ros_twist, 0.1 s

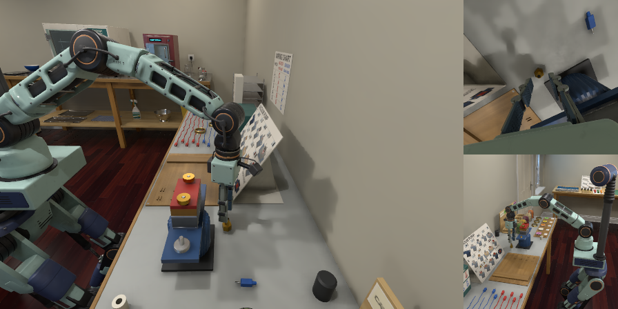R 650 -118 74, 0 -1 -100, -28 -96 1, 42. Base. Camera 631 -600 514, 6 88 -47, 100 -5 3

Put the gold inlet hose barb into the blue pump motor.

twist: {linear: {x: 0.017, y: 0.015, z: -0.042}, angular: {x: 0.00, y: 0.00, z: 0.00}}
gripper: {position: 0.042}
cmd_vel: {linear: {x: 0.000, y: 0.000}, angular: {z: 0.00}}
